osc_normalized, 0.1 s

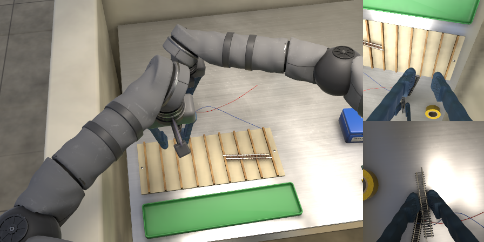R 732 -73 39, 26 -13 -96, -33 -94 3, 14. L 539 69 150, 16 -13 -98, 42 91 -5, 28. Camera 38 333 956, 53 -30 -79, -52 -85 -2

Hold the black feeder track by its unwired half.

[0.064, -0.052, -0.015, -0.003, -0.046, -0.135, 0.88, 0.083, -0.056, -0.075, -0.006, -0.034, -0.062, 0.54]
